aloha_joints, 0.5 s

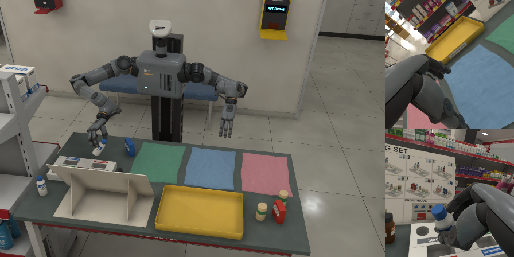R joints 42 64 -38 112 -155 61 -88, 653 -158 153, 50 31 -81, 83 -44 34, 30, tips 17 22 124, 25 68 125, 6 67 124, -14 42 56. L joints -26 62 41 136 70 -82 19, 416 442 195, 0 0 -100, -100 0 0, 96, tips 17 13 122, 29 -106 123, 6 -107 125, -18 -107 121. Torso joints 592. Base. Camera 1967 520 1200, -83 -13 -55, -19 98 4
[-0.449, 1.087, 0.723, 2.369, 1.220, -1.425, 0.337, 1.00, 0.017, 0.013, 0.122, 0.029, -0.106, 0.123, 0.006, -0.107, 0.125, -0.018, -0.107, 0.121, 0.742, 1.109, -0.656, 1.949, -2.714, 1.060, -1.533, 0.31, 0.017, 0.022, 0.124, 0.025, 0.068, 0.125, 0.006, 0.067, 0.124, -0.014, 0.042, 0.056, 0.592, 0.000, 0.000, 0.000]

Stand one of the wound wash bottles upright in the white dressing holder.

[-0.452, 1.084, 0.720, 2.369, 1.217, -1.422, 0.335, 1.00, 0.017, 0.013, 0.122, 0.029, -0.106, 0.123, 0.006, -0.107, 0.125, -0.018, -0.107, 0.121, 0.803, 0.970, -0.715, 1.841, -2.868, 1.120, -1.175, 0.15, 0.018, 0.033, 0.122, 0.024, 0.062, 0.123, 0.006, 0.064, 0.123, -0.013, 0.041, 0.057, 0.594, 0.000, 0.000, 0.000]
